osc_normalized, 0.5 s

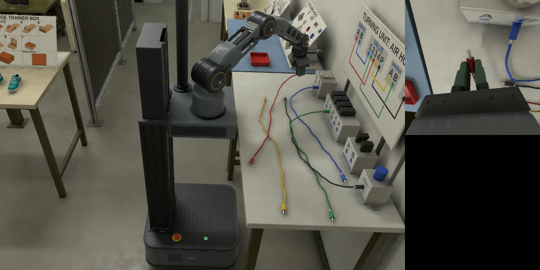R 545 396 945, 24 6 -97, 27 -96 1, 14. Base. Camera 38 -1249 1843, 0 77 -63, 100 2 3

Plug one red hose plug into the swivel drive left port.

[0.146, -0.068, -0.176, 0.006, -0.002, -0.382, 1.00, 0.000, 0.000, 0.000]
